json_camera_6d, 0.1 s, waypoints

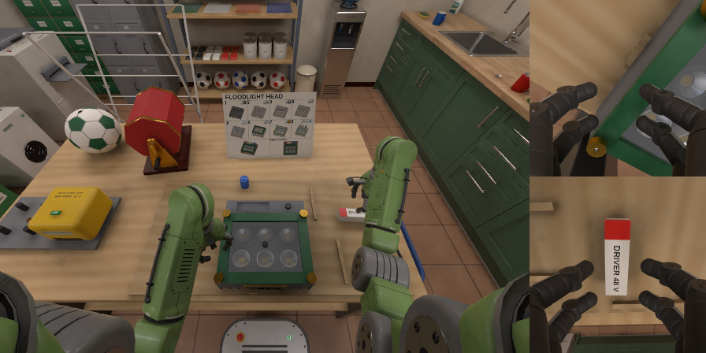R 345 93 766, 0 62 79, 0 -79 62, 45, tips 18 -30 147, 18 30 147, -18 30 147, -18 -30 147. L -154 214 649, 0 62 78, 83 -44 35, 40, tips 19 28 146, 18 -28 147, -18 -28 146, -18 28 146. Base. Head 0 52. Camera 784, 0 -62 -79
{"right": {"position": [0.345, 0.093, 0.766], "rotation": [-1.000, -0.005, 0.002, 0.005, -0.785, 0.619], "gripper": 0.045, "thumb": [0.018, -0.030, 0.147], "index": [0.018, 0.030, 0.147], "middle": [-0.018, 0.030, 0.147], "ring": [-0.018, -0.030, 0.147]}, "left": {"position": [-0.154, 0.214, 0.649], "rotation": [-0.560, -0.650, 0.515, 0.829, -0.439, 0.347], "gripper": 0.040, "thumb": [0.019, 0.028, 0.146], "index": [0.018, -0.028, 0.147], "middle": [-0.018, -0.028, 0.146], "ring": [-0.018, 0.028, 0.146]}, "base": [0.000, 0.000, 0.000], "head": [0.002, 0.901]}

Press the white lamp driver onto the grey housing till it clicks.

{"right": {"position": [0.346, 0.116, 0.794], "rotation": [-0.999, -0.033, 0.023, 0.040, -0.785, 0.619], "gripper": 0.046, "thumb": [0.018, -0.031, 0.147], "index": [0.018, 0.031, 0.147], "middle": [-0.018, 0.031, 0.147], "ring": [-0.018, -0.031, 0.147]}, "left": {"position": [-0.154, 0.215, 0.648], "rotation": [-0.566, -0.646, 0.512, 0.825, -0.447, 0.346], "gripper": 0.040, "thumb": [0.019, 0.028, 0.146], "index": [0.018, -0.028, 0.147], "middle": [-0.018, -0.028, 0.146], "ring": [-0.018, 0.027, 0.146]}, "base": [0.001, 0.000, 0.000], "head": [0.003, 0.898]}
